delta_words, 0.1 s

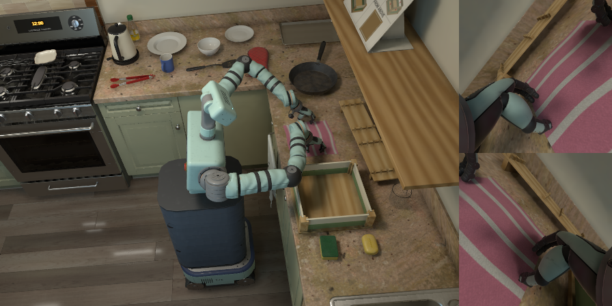R 324 1488 1274, 0 100 0, 100 0 9, 47, tips 13 9 104, 17 69 106, 4 70 105. L 305 1491 1474, 0 100 0, -100 0 -10, 47, tips 12 -10 104, 18 -69 105, 3 -70 105. Base. Camera 2421, -5 76 65, 100 7 0

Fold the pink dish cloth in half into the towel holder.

R down 1 open 1t500500500i500500500m500499500 L right 0 open 1t500500500i500500500m500500500
